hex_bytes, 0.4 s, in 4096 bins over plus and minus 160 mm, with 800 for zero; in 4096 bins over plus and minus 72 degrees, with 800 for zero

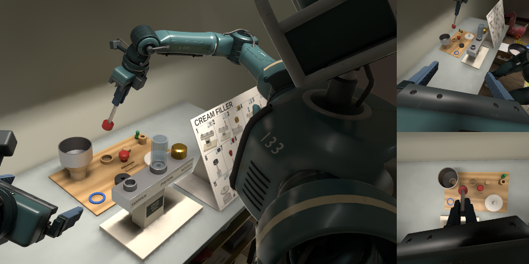R -186 463 902, -37 92 15, 42 2 91, 11. L -206 387 402, 8 56 82, 94 24 -25, 110. Base. Camera 761, 5 52 85, 100 -10 0

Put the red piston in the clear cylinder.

5DC61F41483E7A16D4FED800800800800800800000800800800
